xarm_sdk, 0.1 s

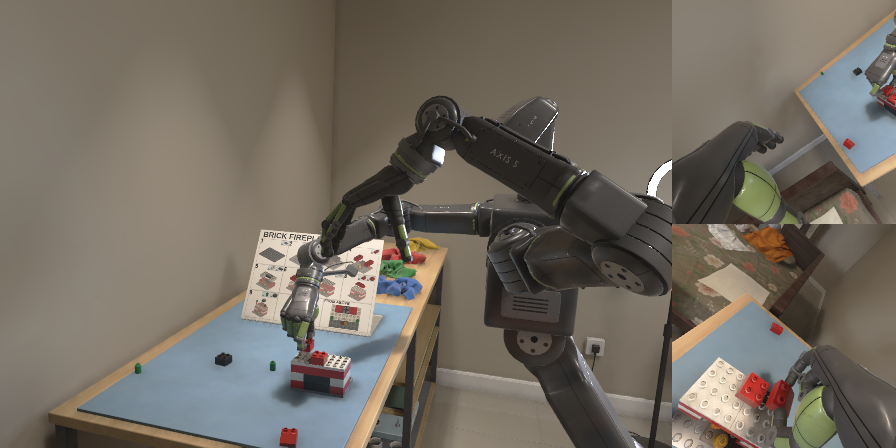R 490 89 913, 0 0 -100, -5 100 0, 16, tips 17 25 107, 17 67 107, 7 45 62, -10 43 56, -22 42 50. L 277 403 1228, 0 0 -100, -100 0 0, 96, tips 15 12 123, 21 -106 124, 4 -106 125, -13 -107 122, -28 -104 102. Base. Camera 98 1179 1410, 28 -94 -18, -96 -29 3
right.set_servo_cartesian([489.6, 88.9, 912.6, -179.7, 0.1, -177.4])
right.set_gripper_position(143)
right.move_thumb(17.0, 24.9, 106.7)
right.move_index(17.3, 67.3, 107.5)
right.move_middle(6.5, 45.0, 62.2)
right.move_ring(-10.0, 43.4, 55.5)
right.move_little(-22.0, 41.7, 50.5)
left.set_servo_cartesian([276.9, 403.4, 1227.6, 180.0, -0.1, -90.0])
left.set_gripper_position(850)
left.move_thumb(15.0, 12.0, 123.1)
left.move_index(21.1, -105.7, 124.2)
left.move_middle(4.0, -106.2, 125.3)
left.move_ring(-12.6, -106.9, 121.5)
left.move_little(-28.2, -104.4, 102.2)
base.move(0.0, 0.0, 0.0)

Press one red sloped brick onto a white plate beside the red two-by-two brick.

right.set_servo_cartesian([489.6, 88.8, 912.8, -179.7, 0.0, -177.3])
right.set_gripper_position(11)
right.move_thumb(17.0, 28.9, 104.7)
right.move_index(18.4, 60.4, 105.0)
right.move_middle(6.5, 44.5, 62.5)
right.move_ring(-10.4, 42.8, 55.7)
right.move_little(-21.7, 41.7, 50.4)
left.set_servo_cartesian([276.9, 403.3, 1227.6, 180.0, -0.1, -90.0])
base.move(0.0, 0.1, 0.0)
